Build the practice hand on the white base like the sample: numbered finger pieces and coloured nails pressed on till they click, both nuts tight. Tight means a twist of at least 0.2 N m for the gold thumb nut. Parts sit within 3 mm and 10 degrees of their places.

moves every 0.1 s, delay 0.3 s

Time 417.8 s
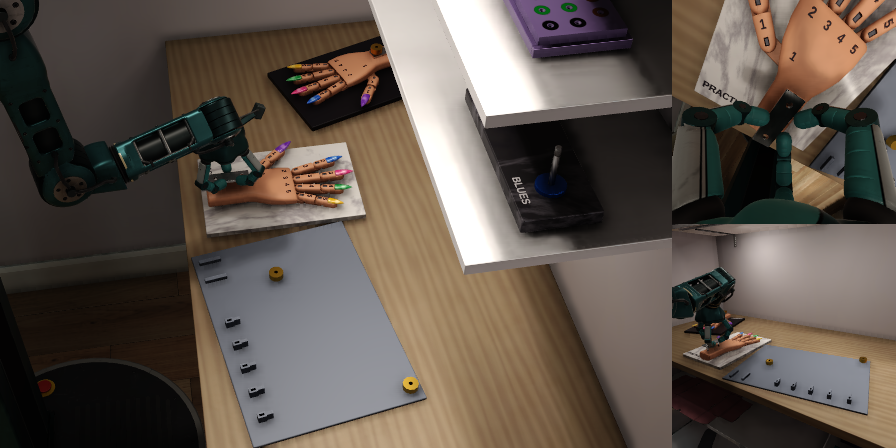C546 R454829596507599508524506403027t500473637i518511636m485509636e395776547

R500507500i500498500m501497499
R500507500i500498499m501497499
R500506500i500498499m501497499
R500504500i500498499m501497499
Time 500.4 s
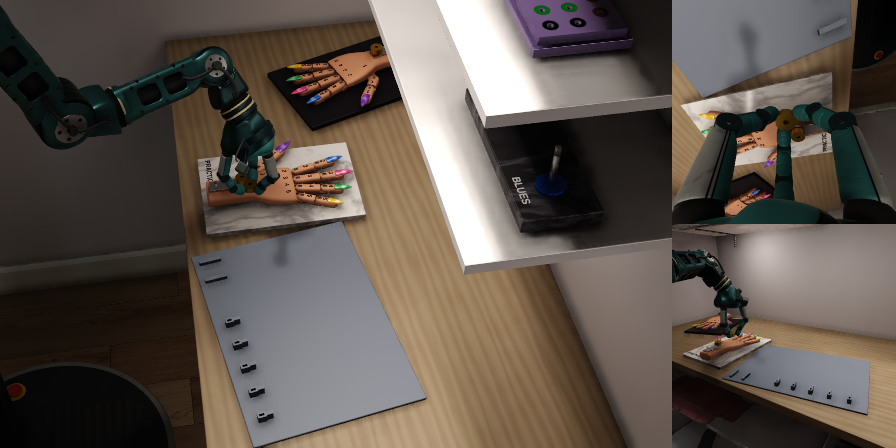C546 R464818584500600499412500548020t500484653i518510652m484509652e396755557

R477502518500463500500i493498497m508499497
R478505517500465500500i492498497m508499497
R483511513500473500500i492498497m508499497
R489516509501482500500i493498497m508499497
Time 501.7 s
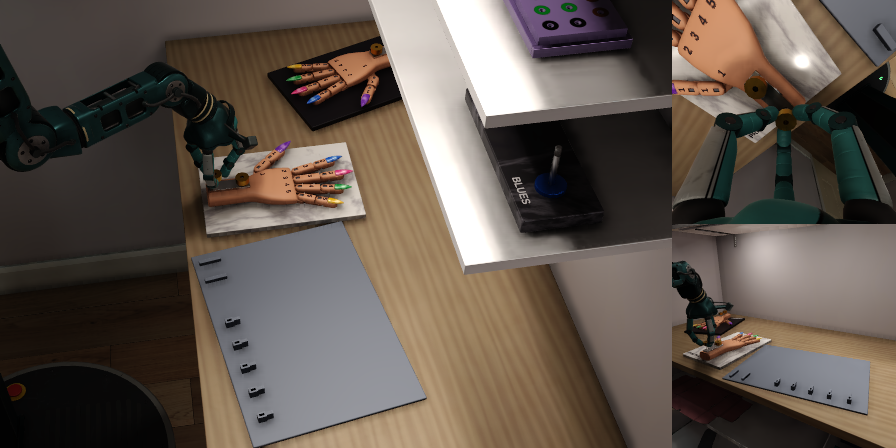C546 R447825598500600500409500458020t500484653i518510652m484509652e381759549

Ri492498497m508499497
Ri492498497m508499497
R500499500499500499500i493498497m508499497
R500499500499500498500i493498497m508499497
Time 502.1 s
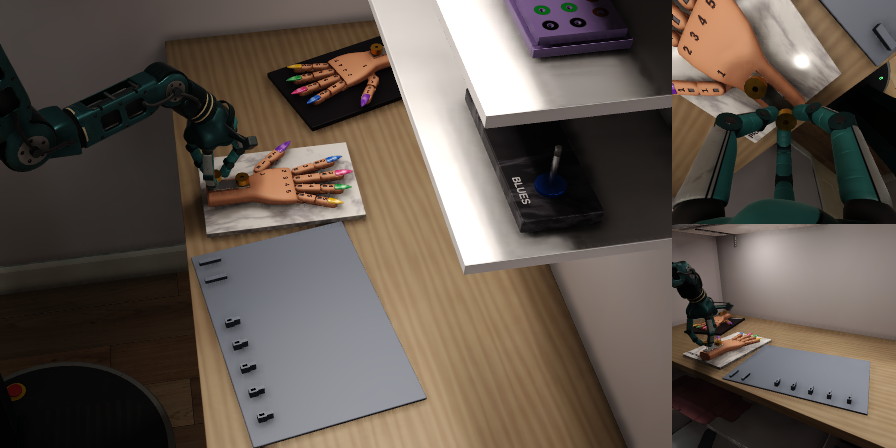C546 R447825598500600500409500458020t500484653i518510652m484509652e381759549

R500500500499500498500i493498497m508499497
Ri493498497m508499497
R500502500500500499500i493498497m508499497
R500504500i493498497m508499497
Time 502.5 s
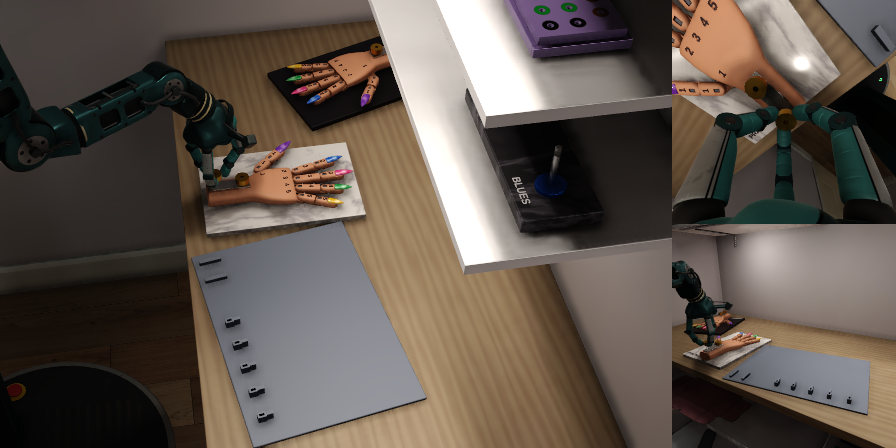C546 R448825598502600499409502458020t500484653i518510652m484509652e380759549

R500506500i493498497m508499497
R500506500i493498498m508499497
R500505500i493498498m508499497
R501503500i493498497m508499497
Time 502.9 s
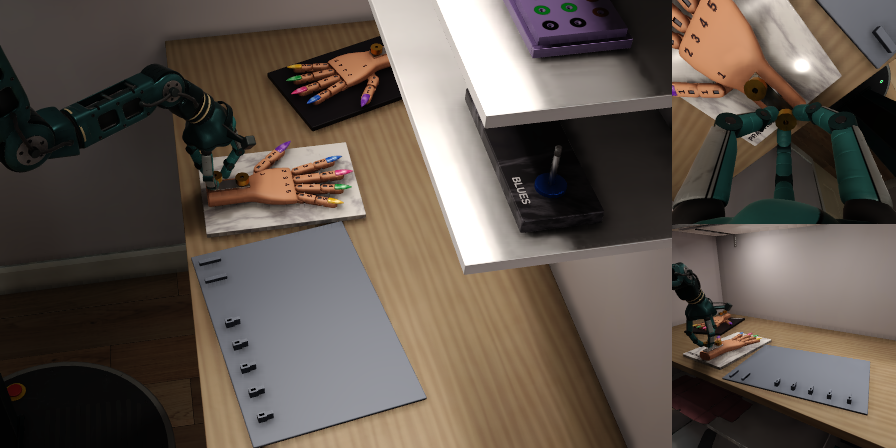C546 R448827598503600499409502458020t500484653i518510652m484509652e380759549

Ri492498497m508499497
Ri493498497m508499497
Ri493498497m508499497
R500500499500504500500t500507496i490497496m510498496
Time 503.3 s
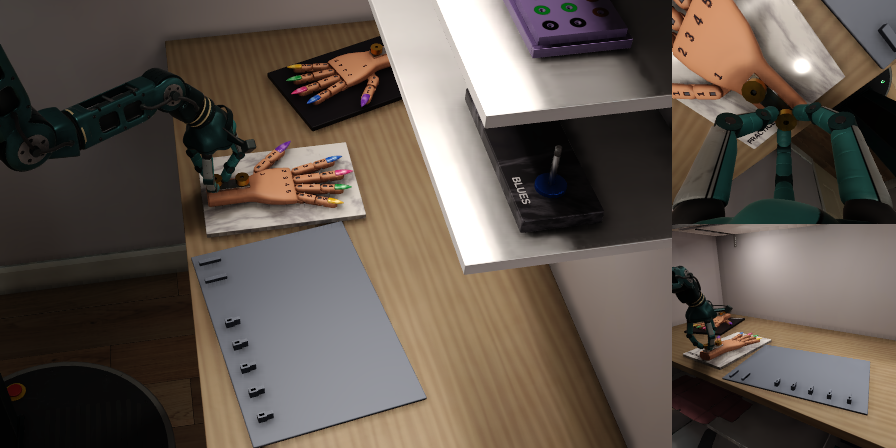C546 R448828598503600499409502458020t500484653i518510652m484509652e381759549

R500500498500521502500t500510495i487495494m515496494
R499500498501538503500t500511494i486495494m515496493
R499500498501547502500i487495494m515496493
R499499498500551501500i487495494m515496493
R499499498500552500500i486495494m515496493
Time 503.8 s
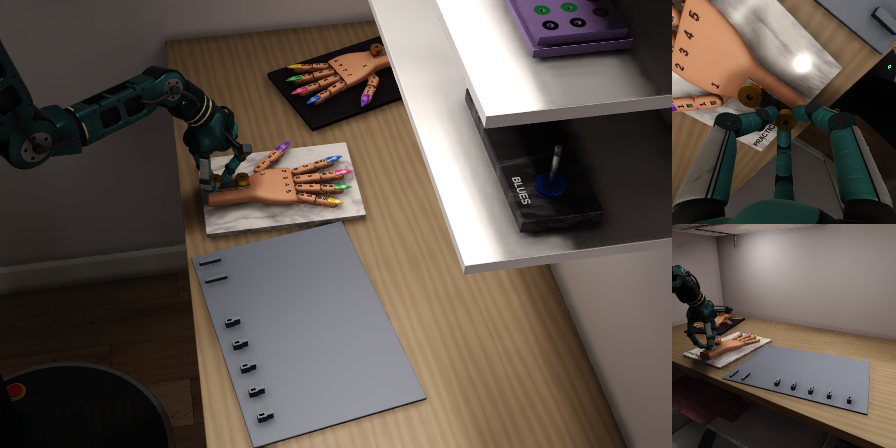C546 R448828598500600499401500486020t500484652i517510652m485509652e382759551

R498499499500552500500i486495494m515496493
R498499499500552500500i486495494m515496493
R499499500500553501500i487495494m515496493
R499499500500553501500i486495494m515496493
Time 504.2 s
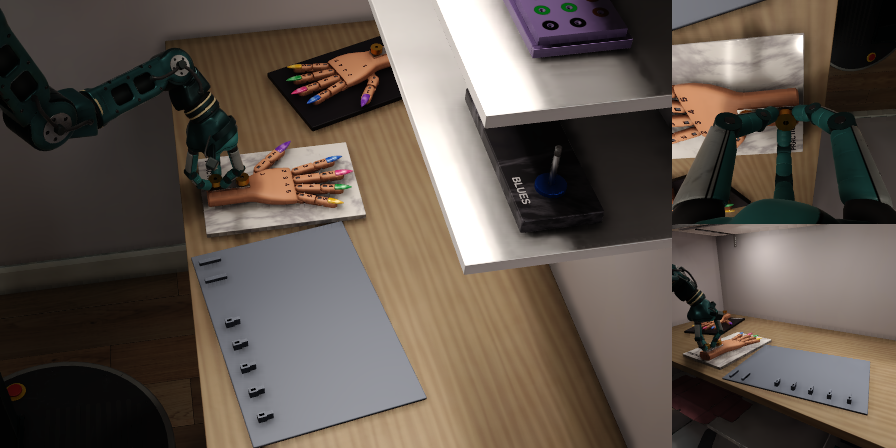C546 R448828598500600500419500559019t500484652i517510652m485509652e389756561

R499499500499552501500i486495494m515496493
R499499501500552501500i487495494m515496493
R499499501500552500500i486495494m515496493
R500499501500552500500i486495494m515496493
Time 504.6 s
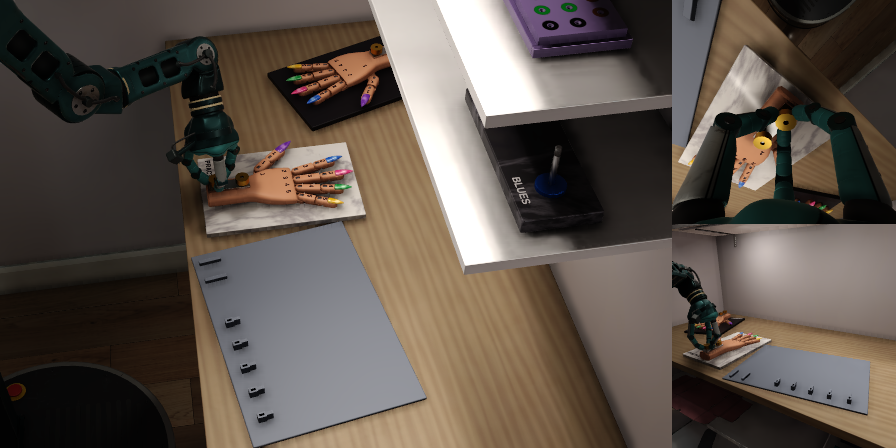C546 R448829597500600501476500597019t500484652i517510652m485509652e398751568

R500499501500552500500i486495494m515496493
R501499501501552500500i486495494m515496493
R501499501501552500500i486495494m515497493
R501499501501553500500i486495494m515497493
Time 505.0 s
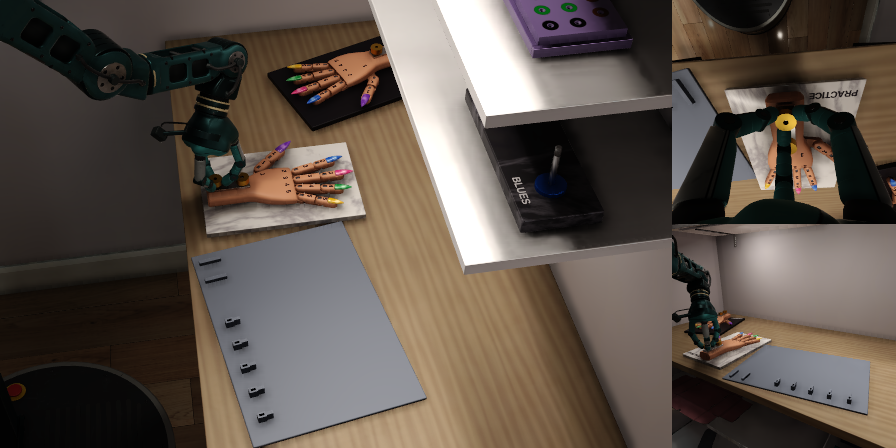C546 R447829597500600500559500580019t500484652i517510652m485509652e411743574

R502499501501552500500i486495494m515497493
R502499501500552500500i486495493m515497493
R502499501500553499500i486495493m515497493
R502499500501553499500i486495493m515497493
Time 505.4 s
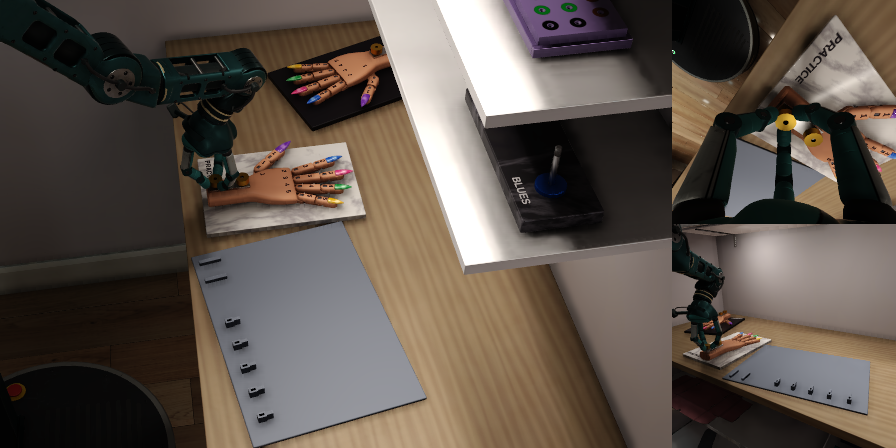C546 R447829597500600500599500515019t500484652i517510652m485509652e413744568

R503499500501552499500i487496494m515497493
R503499500500552499500i486496494m515497493
R503499499500553499500i486495494m515497493
R502499499500553498500i486495494m515497493
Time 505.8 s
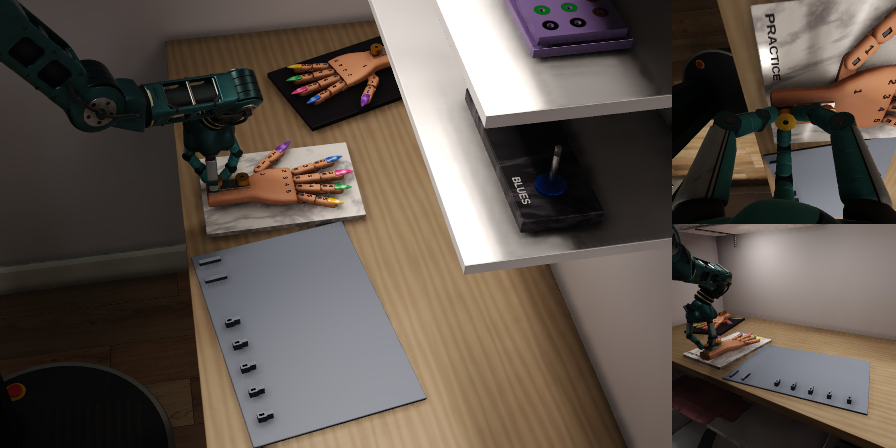C546 R447829598499600500581500441019t500484652i517510652m485509652e405751558

R502499499500553498500i486495494m515497493
R502499498500552498500i486495494m515497493
R502499498500551498500i486495494m515497493
R502498498500535498500i486495494m515497493
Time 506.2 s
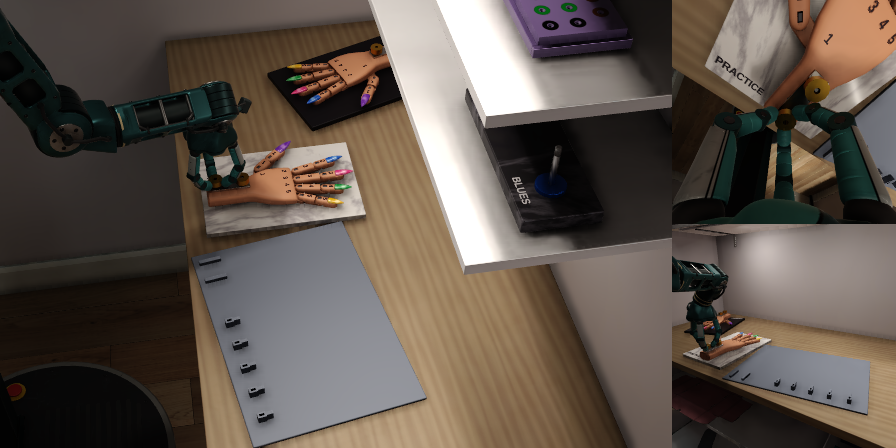C546 R447829598499600499514500401019t500484652i517510652m485509652e392757552

R501498498500514498500i486496494m515497493
Ri485495493m516497493
Rt501510495i485495493m515497493
R500499499500500500500t501510495i485495493m516497493
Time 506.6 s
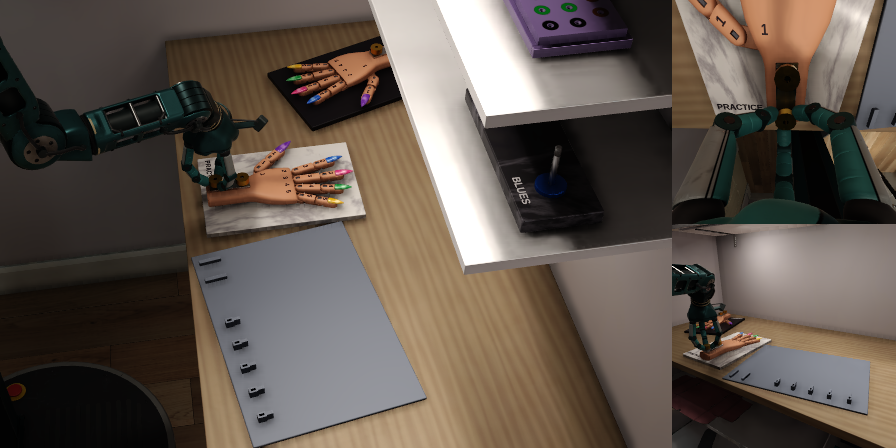C546 R447829598499600500464500407019t500484652i517510652m485509652e385759549

Ri486495493m516498493
R500499499t501510495i487496494m515498493
Rt501510495i487496494m515498493
R500500500500500500500t501510495i487496494m515498493
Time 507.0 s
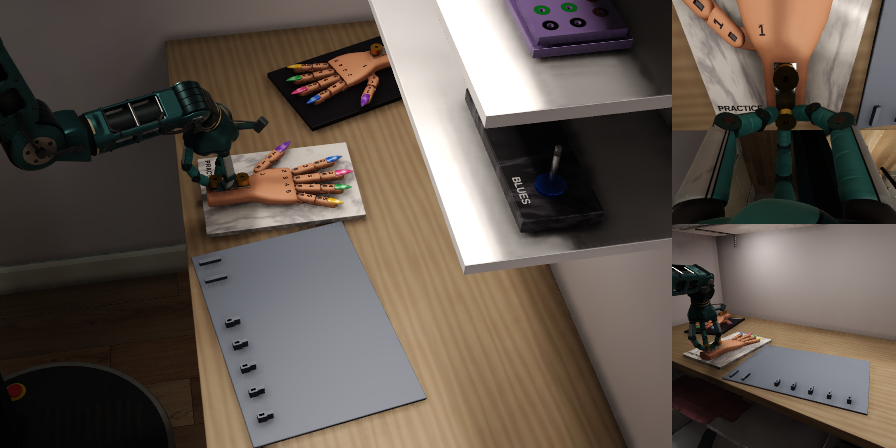C546 R447829598499600501464500407019t500484652i517510652m485509652e385759549

Rt501510495i486496494m515498493
Ri487496495m515498494
Ri486496494m515498493
Rt501510495i486496494m515498493
R500499499t500506498i492498497m509499497
R501499498499498499500t500501500i499500500m501500500
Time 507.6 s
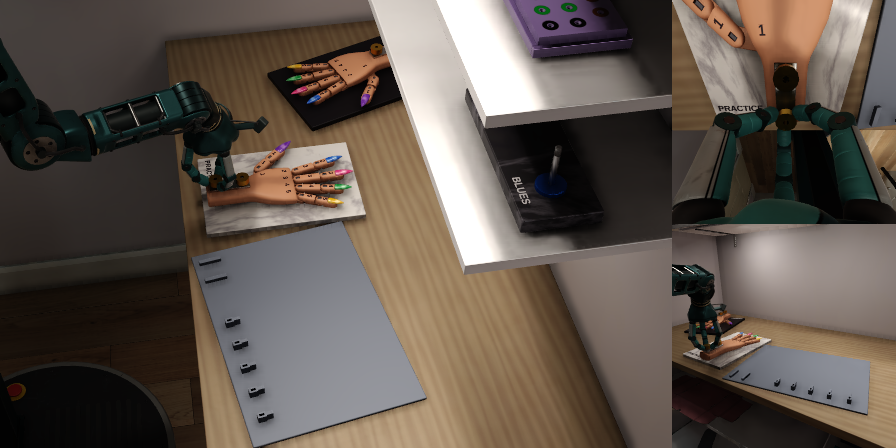C546 R447829598499600501464500407019t500484652i517510652m485509652e385759549

R501498497499488499500t500499500i501500500m499500500
R501496497500469499500t500499499i502501500m499501499
R501495498500454500500t500499499i502501500m499501499
R501495499500448500500t500499499i503502500m498501500
R501496500500447500500t500498499m497502500
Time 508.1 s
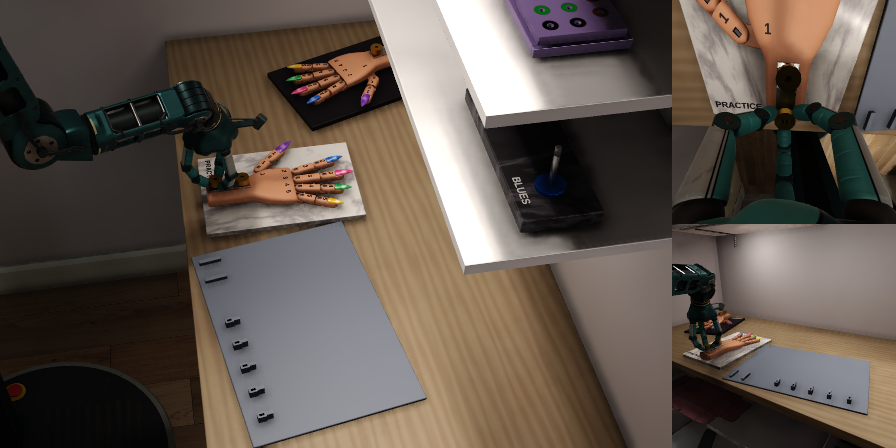C546 R447828598500600500485500401024t500481653i518511652m483510652e387758550

R500498500500448501500i501500500
R500499500500448501500
R500500500500448500500t500498500m499501500
R500500501500448500500t500498501i501500500
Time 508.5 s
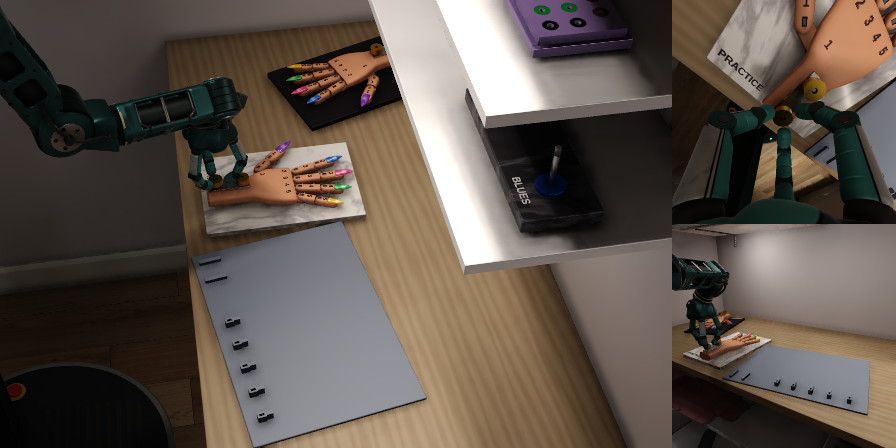C546 R447827597501600500551499414029t500479652i521512652m481511652e396756553

R500499501500448501500t500498501m499501501
R500499501500449501500
R500500501500449500500t500499500
R500500501500448500500
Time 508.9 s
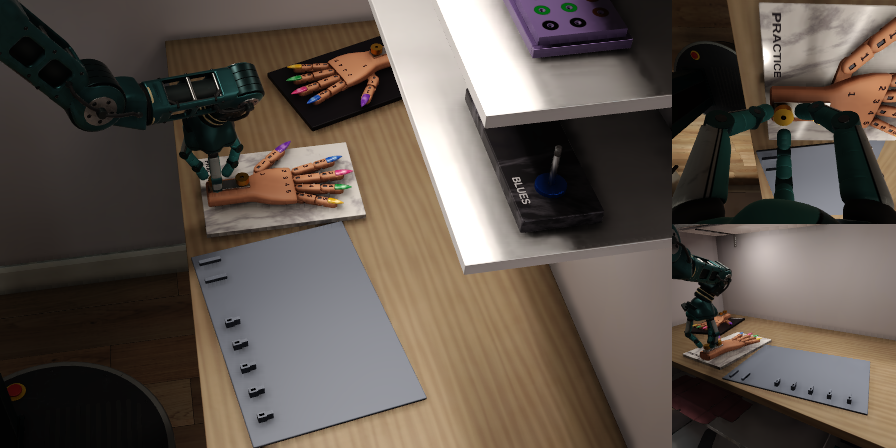C546 R447826597501600501599500485032t500476652i521512652m479512652e410747563

R500499500499448500500
R500499500499448500500
R499500500500448500500
R499500500500448500500
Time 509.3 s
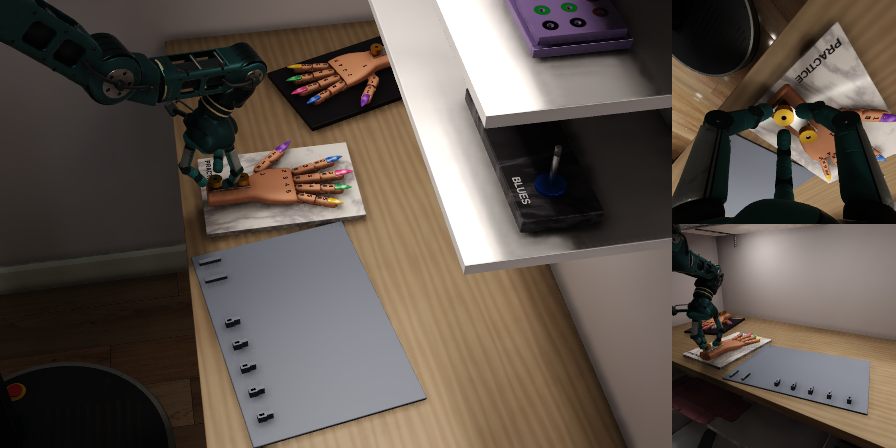C546 R448826597500600501581500559033t500475652i521512652m479512653e413743571

R499500500500448500500
R500500500500449500500
R500500500500449499500
R499500500500448499500
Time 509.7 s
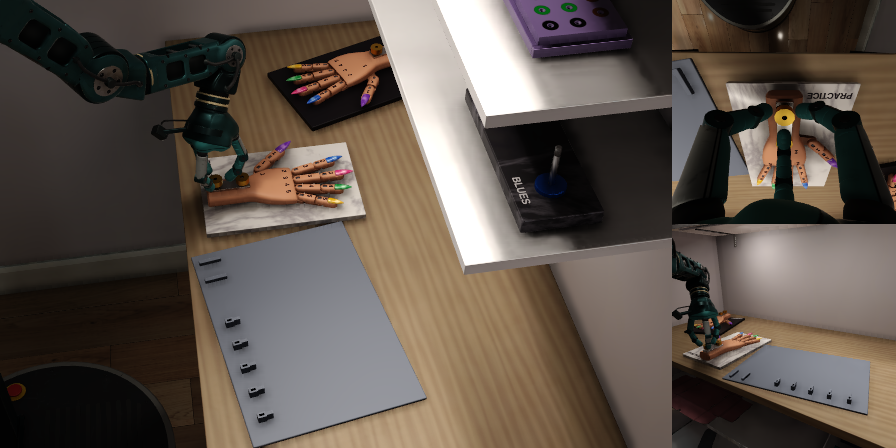C546 R447826598499600500516500599033t500475652i521512652m479512653e405747572

R499500500500448500500
R499500499500448500500
R499500499500449500500
R499501499500448500500
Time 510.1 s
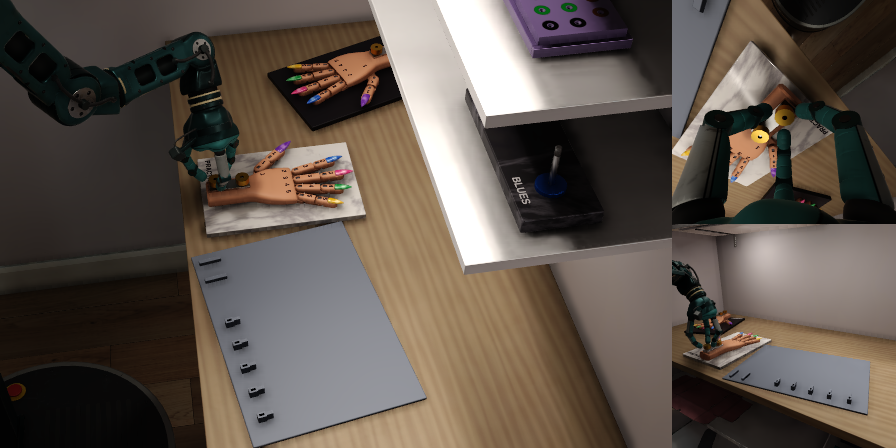C546 R447826598499600500441499581033t500475652i521512652m479512653e394754565

R500503500500448500500
R500504500501450500500
R500504499501453499500
R501503499501459499500t500503500i498499500m503498500
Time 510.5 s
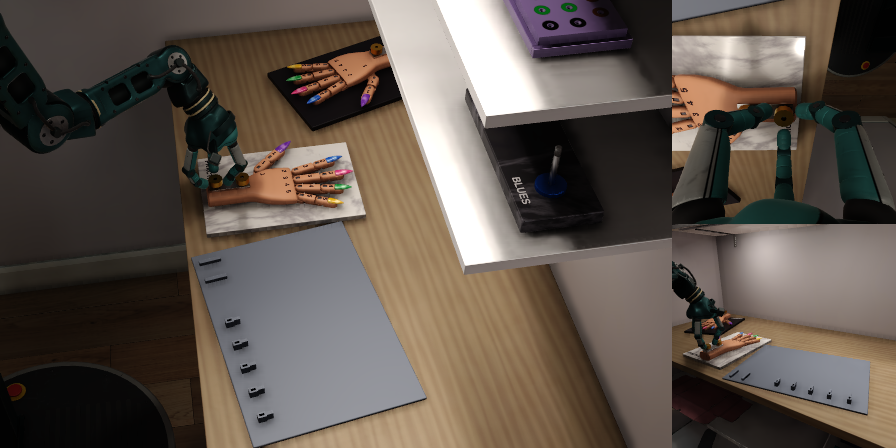C546 R447827598499600499401499516033t500475652i521512652m479512653e385758555

R501502500500474499500t500505500i496498500m505497500
R500501500500494500500
R500500500500518501500t500505500i496498500m505497499
R500500500500537500500t500505500i496498500m501500499
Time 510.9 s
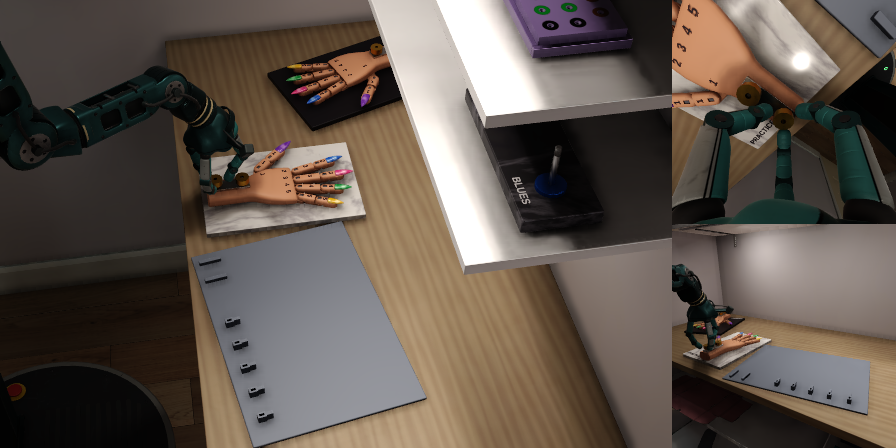C546 R447828598500600499408500460029t500478652i520512652m481511653e381759549

R500500500500547500500t500499500i496498500
R500500499500551500500t500502499i498499499m503498499
R500500500500552500500t500506497i494496496m509495496
R501500501499552500500t500511496i489494494m514492494
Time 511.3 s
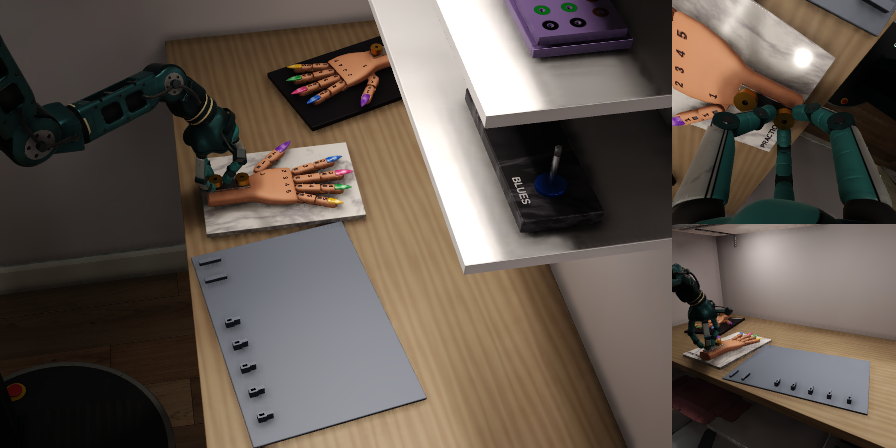C546 R447828597499600500400499504023t500481653i517510653m482510652e383758553

R501500501499553500500t500512495i488493494m516491492
R501499500500553500500i488493494
R500499500500552500500
R500499500500552501500
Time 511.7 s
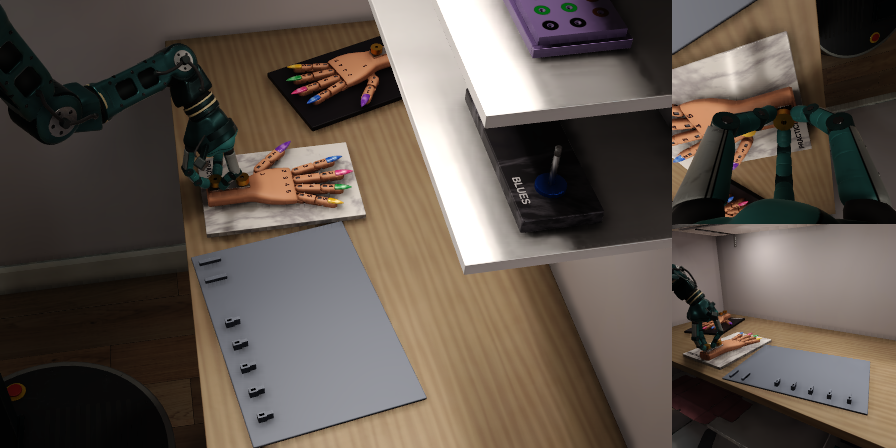C546 R447828598499600500425500567020t500482652i515509652m483510652e389756561

R500499500500552501500
R501499500500552501500
R501499500500552500500
R501499500500553500500
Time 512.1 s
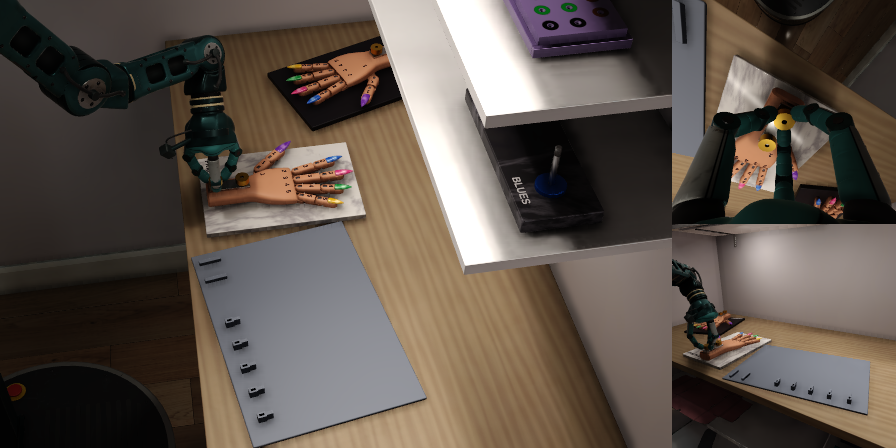C546 R447828598500600501504499600020t500482652i516509652m484509652e403748572

R501499500500553500500
R501499500500552500500
R501499500500552500500
R501499500501552500500
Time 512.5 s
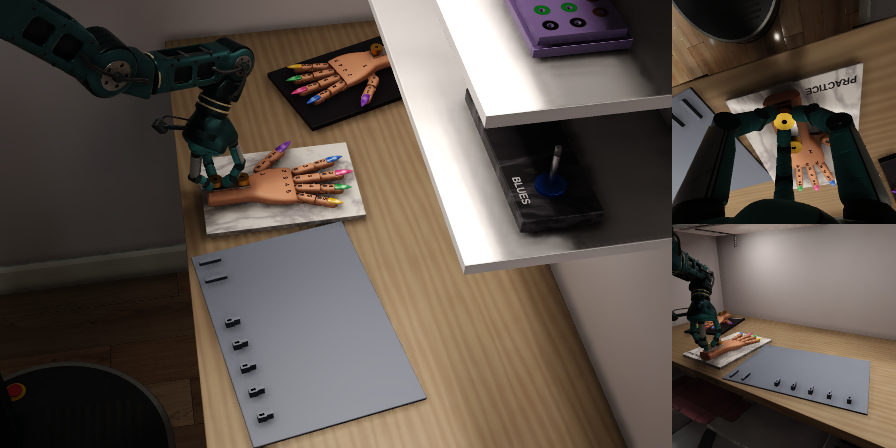C546 R447828598500600500574500567020t500482652i516509652m484509652e413742573

R501499499501552499500
R501499499501552499500
R501499499500553500500
R501499499500553500500
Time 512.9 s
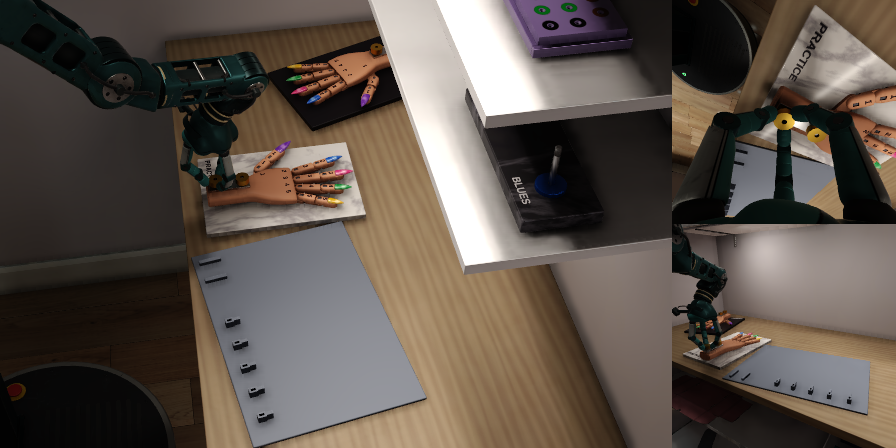C546 R447828598500600500600500496020t500482652i516509652m484509652e412746565

R501499499500553499500
R501499499501553498500
R501499499501552498500
R501499499500552499500
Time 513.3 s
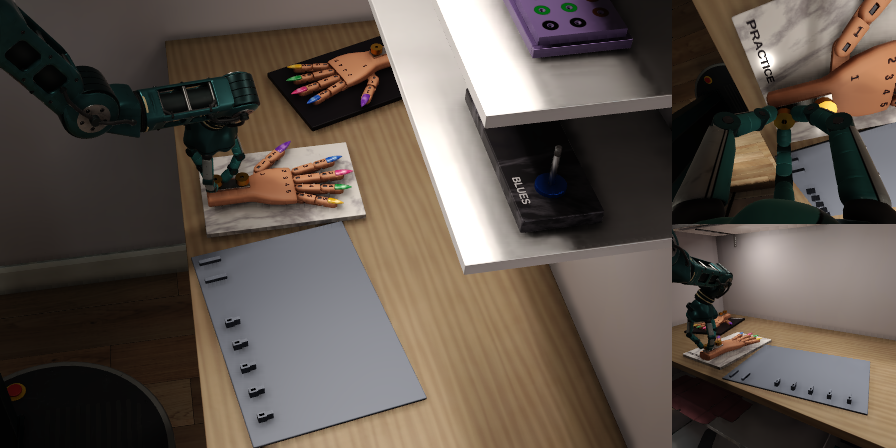C546 R447828598499600499567500426020t500482652i516509652m484509652e402753557

R501499499500553499500
R500499499500552498500
R500499499500535498500
hold
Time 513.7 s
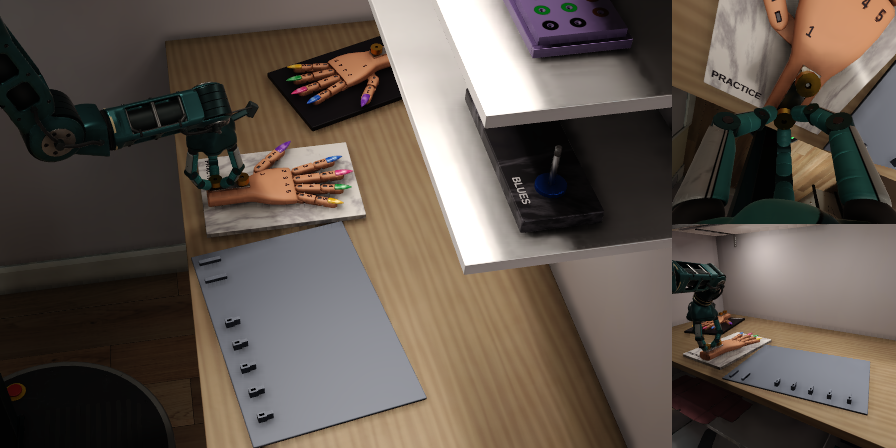C546 R447828598499600499505500400020t500482652i516509652m484509652e393757552

R501499499500503499500
hold
Rt500509496i490494495m513494493
Rt500506498i494496497m510496496
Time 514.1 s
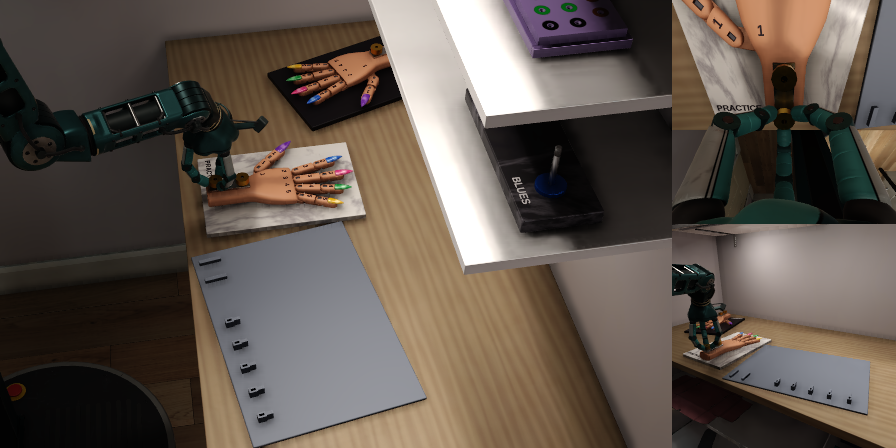C546 R447828598499600500464500407020t500482652i516509652m484509652e385759549

R500499499500499499500t500502499i497498499m504498498
R500499499500497499500t500500499i501500500m499500500
R500498499500481500500t500499500
R500497499499461500500t500499500i501501500m499501500
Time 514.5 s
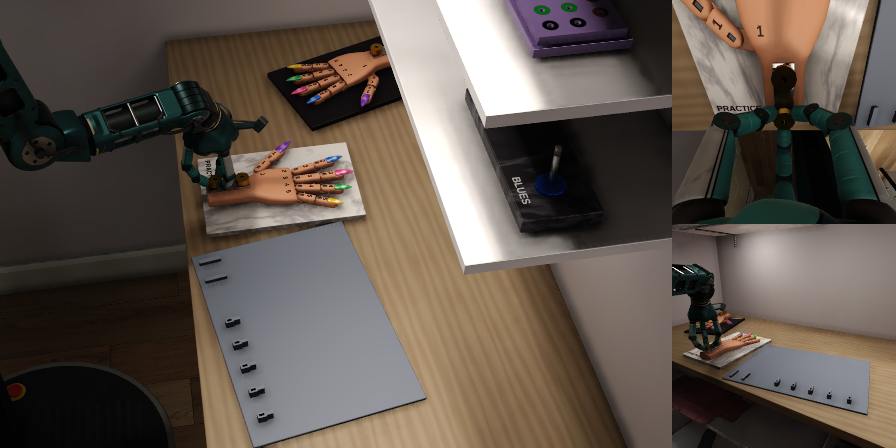C546 R447828598500600500465500406021t500481653i516509652m484509653e385759549

R501497500500450500500t500498500i502501500m498501500
R501497500500448501500t500496500i504502500m496502500
R501497500500448501500t500496499i504502500
R500498500500448500500
